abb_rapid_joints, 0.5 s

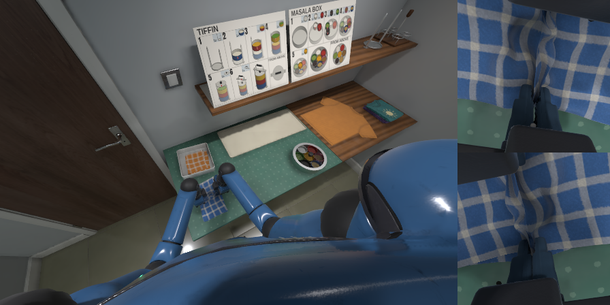R joints -17 3 84 14 -85 -83, 426 -54 29, -3 24 -97, 99 15 0, 5. L joints -25 0 88 4 -86 -56, 404 47 29, 1 -8 -100, -99 -15 0, 7. Torso joints 777. Base. Camera 98 -19 911, 54 -16 -83, -28 -96 0
T_ROB_R: MoveAbsJ [-16.8,2.9,83.8,14.0,-84.6,-82.9], vmax, fine, tool0;
T_ROB_R: g_MoveTo 5.1;
T_ROB_L: MoveAbsJ [-25.2,0.4,87.7,3.7,-85.5,-56.3], vmax, fine, tool0;
T_ROB_L: g_MoveTo 7.3;
Set_torso [777.0];
Set_base [0.0,0.0,0.0];

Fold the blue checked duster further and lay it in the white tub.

T_ROB_R: MoveAbsJ [-17.7,2.0,92.2,12.2,-92.2,-80.2], vmax, fine, tool0;
T_ROB_R: g_MoveTo 6.5;
T_ROB_L: MoveAbsJ [-23.6,-0.8,95.9,5.6,-91.4,-57.9], vmax, fine, tool0;
T_ROB_L: g_MoveTo 7.1;
Set_base [0.1,0.0,0.0];
